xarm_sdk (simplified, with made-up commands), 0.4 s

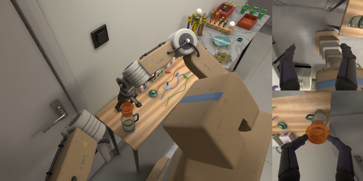R 426 -93 231, 18 -5 -98, 26 97 0, 52, tips 0 -35 146, 0 34 146. L 366 185 277, 0 0 -100, 0 -100 0, 126, tips 0 75 146, 0 -74 147. Base. Camera 80 269 985, 37 -49 -79, -83 -56 -5
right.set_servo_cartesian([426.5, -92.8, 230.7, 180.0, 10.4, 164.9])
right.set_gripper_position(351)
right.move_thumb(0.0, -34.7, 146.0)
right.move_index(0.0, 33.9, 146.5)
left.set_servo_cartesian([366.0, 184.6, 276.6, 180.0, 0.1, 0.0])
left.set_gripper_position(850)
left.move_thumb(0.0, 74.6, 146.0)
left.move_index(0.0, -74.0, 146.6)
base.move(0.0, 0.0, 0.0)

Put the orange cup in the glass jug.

right.set_servo_cartesian([416.1, -80.0, 225.7, 179.8, 10.1, 164.8])
right.set_gripper_position(252)
right.move_thumb(0.0, -20.6, 143.1)
right.move_index(0.0, 12.8, 141.4)
left.set_servo_cartesian([365.7, 184.5, 276.7, 180.0, 0.1, 0.0])
base.move(0.1, 0.1, 0.0)
